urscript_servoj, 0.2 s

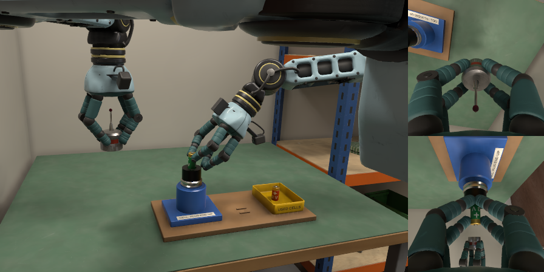R joints 78 19 -93 81 -81 44 60, 508 103 135, 7 65 -76, -99 10 0, 0, tips 19 -8 130, 19 5 130, -19 14 131, -19 -15 131. L joints 91 51 -91 86 -90 90 132, 533 280 192, 0 0 -100, -12 99 0, 15, tips 19 15 129, 19 -16 130, -19 -16 129, -19 16 129. Torso joints 726. Base. Camera -88 381 358, 87 -41 -26, -42 -91 3
servoj([1.3598, 0.3255, -1.6311, 1.4188, -1.4222, 0.7649, 1.0513]) # right
rq_move(255) # right
set_thumb([0.019, -0.008, 0.130]) # right
set_index([0.019, 0.005, 0.130]) # right
set_middle([-0.019, 0.014, 0.131]) # right
set_ring([-0.019, -0.015, 0.131]) # right
servoj([1.5858, 0.8913, -1.5894, 1.5088, -1.5671, 1.5622, 2.3117]) # left
rq_move(221) # left
set_thumb([0.019, 0.015, 0.129]) # left
set_index([0.019, -0.016, 0.130]) # left
set_middle([-0.019, -0.016, 0.129]) # left
set_ring([-0.019, 0.016, 0.129]) # left
set_torso([0.726])
set_base([0.000, 0.000, 0.0000])

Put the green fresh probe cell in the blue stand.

servoj([1.3474, 0.3214, -1.6351, 1.4077, -1.4253, 0.7559, 1.0407]) # right
set_thumb([0.019, -0.006, 0.129]) # right
set_index([0.019, 0.002, 0.129]) # right
set_middle([-0.019, 0.009, 0.129]) # right
set_ring([-0.019, -0.011, 0.129]) # right
servoj([1.5865, 0.8916, -1.5890, 1.5093, -1.5667, 1.5631, 2.3120]) # left
rq_move(255) # left
set_thumb([0.017, -0.001, 0.122]) # left
set_index([0.026, 0.013, 0.113]) # left
set_middle([-0.012, 0.012, 0.113]) # left
set_ring([-0.012, -0.014, 0.111]) # left
set_base([0.000, 0.000, 0.0001])
